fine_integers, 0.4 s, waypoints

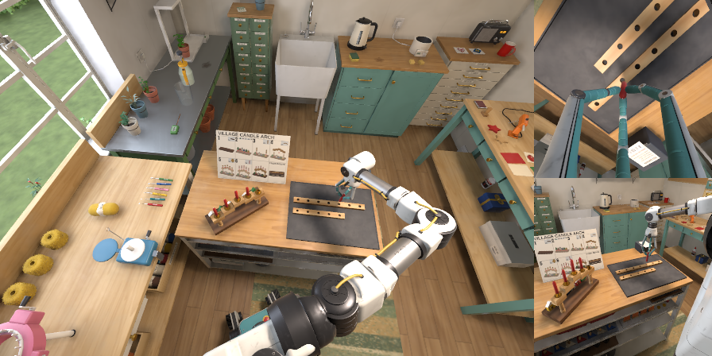R 427 -644 121, 0 0 -100, 97 -25 0, 10, tips 0 -11 200, 10 5 200, -9 6 199. Base. Camera 52 -29 1174, 51 -23 -83, -40 -91 0
42694,-64378,12129,24810,19239,-20,985,0,-1134,20033,1047,501,19953,-949,561,19941,0,0,0

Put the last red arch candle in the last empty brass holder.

46353,-56455,22504,24829,19257,-35,0,0,-705,19878,257,129,19671,-298,203,19722,5,10,0
